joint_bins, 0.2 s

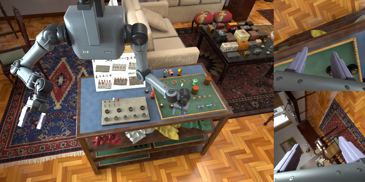R joints 12 52 -24 135 -12 -79 -1, 525 -291 1206, 85 -22 -47, -37 38 -85, 94. L joints -9 4 39 103 47 -102 74, 238 539 900, 0 -1 -100, -36 -93 1, 58. Torso joints 576. Base. Camera 1020 235 2030, -66 0 -75, 0 100 0

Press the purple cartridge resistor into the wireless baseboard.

128 128 128 128 128 128 128 255 142 137 153 105 130 132 123 156 128 128 128 128
